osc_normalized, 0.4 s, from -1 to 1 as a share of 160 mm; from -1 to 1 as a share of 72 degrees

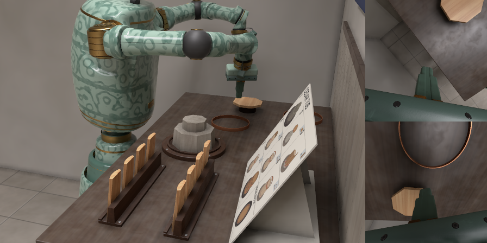R 493 59 93, -8 23 -97, -94 -34 0, 0. L 446 332 140, 10 -14 -98, -77 -63 1, 0. Base. Camera 724 -1509 586, -26 90 -36, 96 28 2

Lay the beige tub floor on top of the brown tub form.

[0.132, 0.038, -0.104, 0.044, 0.006, -0.227, 0.99, 0.307, -0.453, -0.340, -0.070, -0.034, -0.378, 1.00, 0.000, 0.000, 0.000]
